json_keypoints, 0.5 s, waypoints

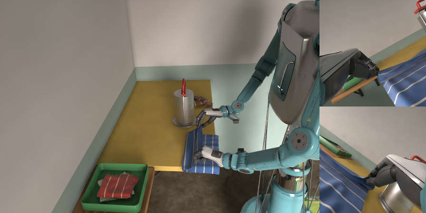R 461 -113 73, 63 25 -73, 74 10 67, 0, tips 14 37 125, 19 52 126, 4 49 127. L 465 154 74, 61 -36 -71, -74 6 -67, 0, tips 14 -42 124, 23 -49 125, 5 -48 125. Base. Camera 438 1082 865, 16 -86 -48, -99 -14 -8
{"right": {"points": [385.1, -143.1, 160.6, 453.6, -114.1, 65.9, 468.4, -112.1, 79.3], "thumb": [14.2, 37.2, 125.5], "index": [18.9, 51.8, 125.9], "middle": [3.9, 48.6, 126.5]}, "left": {"points": [392.7, 197.6, 158.7, 458.0, 154.4, 67.2, 472.9, 153.2, 80.6], "thumb": [13.9, -42.1, 124.3], "index": [23.3, -49.1, 125.4], "middle": [4.6, -47.6, 125.1]}, "base": [0.0, 0.0, 0.000]}

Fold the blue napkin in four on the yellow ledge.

{"right": {"points": [349.9, -144.6, 137.2, 418.4, -115.5, 42.5, 433.1, -113.6, 55.9], "thumb": [16.8, 58.2, 117.7], "index": [19.4, 37.6, 120.0], "middle": [4.6, 41.1, 122.6]}, "left": {"points": [358.8, 196.8, 134.8, 423.8, 153.6, 43.1, 439.1, 152.3, 56.7], "thumb": [16.9, -57.3, 118.5], "index": [19.9, -37.0, 120.6], "middle": [4.8, -43.2, 122.6]}}
